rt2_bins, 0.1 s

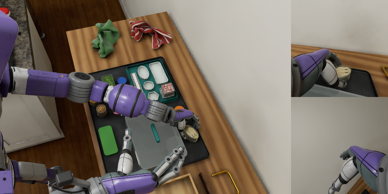R 461 -208 1378, 65 75 -13, 76 -64 7, 96, tips 15 -12 123, 21 106 124, 4 106 125, -13 107 122. L 718 -38 905, 25 -49 -83, -89 -45 0, 54, tips 15 -13 124, 24 -81 125, 6 -82 125, -10 -40 66. Base. Camera 361 -394 1897, 20 49 -85, 95 -32 4

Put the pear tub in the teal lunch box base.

0 128 128 128 128 128 128 0 128 128 128 128 128 128 128 128 128 128 128 128 128 128 128 128 128 128 128 128 126 128 128 130 128 128 130 128 128 128 128 128 128 128
